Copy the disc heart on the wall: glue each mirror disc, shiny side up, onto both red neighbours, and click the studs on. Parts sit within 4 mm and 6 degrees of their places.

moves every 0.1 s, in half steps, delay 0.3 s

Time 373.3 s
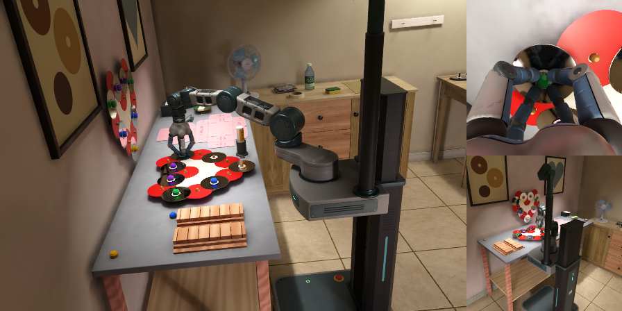C525 R421690690495600504524505403021t500478656i520500657m500518657r479500657e486619650

Rt500503499i492500497m500493497r507500497
Rt500499500i501500500m500500499r499500500
Rt500497500i502500500m500502500r498500500
Rt500495500i504500500m500504500r496500500
Rt500493500i509500499m500510500r492500500
Rt500495501i509500500m500510500r492500500
Rt500497501
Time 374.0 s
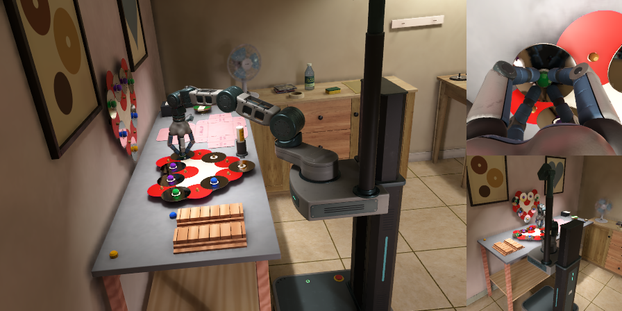C525 R420689690494600505524506403024t500477656i521500657m500520657r478500657e486618650

hold
R501490497
R500470496t500499500
R501458471500498500500e510474489
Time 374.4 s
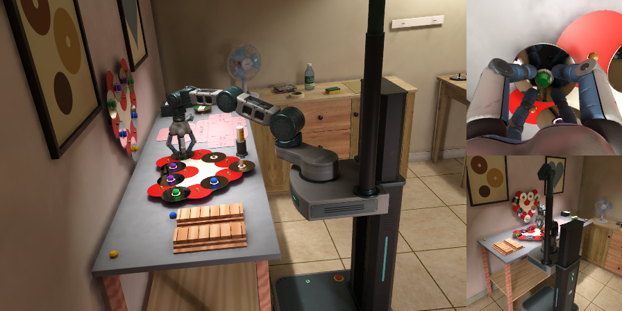C525 R421689690494600504524506403040t500470657i530500657m500529657r470500657e486618650

R502464430499494498500e520456473
R505476394499490498500e526442457
R504486374499488498500e524446449
R504492369498488496500
